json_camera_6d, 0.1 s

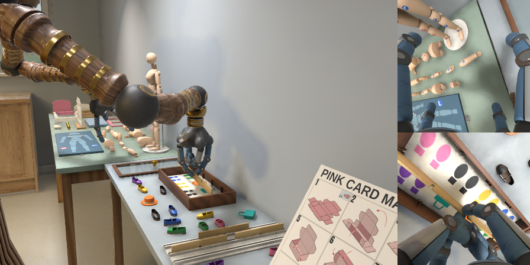R -18 148 1370, -3 97 26, -38 -25 89, 0, tips 0 34 115, 9 0 177, 0 -8 139, -9 0 177. L -386 -46 1762, 38 66 64, 70 24 -67, 195, tips 0 110 179, 110 0 179, 0 -110 179, -110 0 179. Base. Camera 500, 0 -98 -21
{"right": {"position": [-0.018, 0.148, 1.370], "rotation": [-0.923, 0.074, -0.377, -0.383, -0.247, 0.890], "gripper": 0.000, "thumb": [0.000, 0.034, 0.115], "index": [0.009, 0.000, 0.177], "middle": [0.000, -0.008, 0.139], "ring": [-0.009, 0.000, 0.177]}, "left": {"position": [-0.386, -0.046, 1.762], "rotation": [0.600, -0.708, 0.372, 0.702, 0.244, -0.669], "gripper": 0.195, "thumb": [0.000, 0.110, 0.179], "index": [0.110, 0.000, 0.179], "middle": [0.000, -0.110, 0.179], "ring": [-0.110, 0.000, 0.179]}, "base": [0.000, 0.000, 0.000]}

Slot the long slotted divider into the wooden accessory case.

{"right": {"position": [-0.018, 0.153, 1.372], "rotation": [-0.923, 0.080, -0.376, -0.384, -0.256, 0.887], "gripper": 0.000, "thumb": [0.000, 0.034, 0.120], "index": [-0.006, 0.000, 0.167], "middle": [0.000, -0.015, 0.128], "ring": [0.006, 0.000, 0.167]}, "left": {"position": [-0.386, -0.046, 1.762], "rotation": [0.600, -0.708, 0.371, 0.702, 0.245, -0.668], "gripper": 0.195, "thumb": [0.000, 0.110, 0.179], "index": [0.110, 0.000, 0.179], "middle": [0.000, -0.110, 0.179], "ring": [-0.110, 0.000, 0.179]}, "base": [0.000, 0.000, 0.000]}
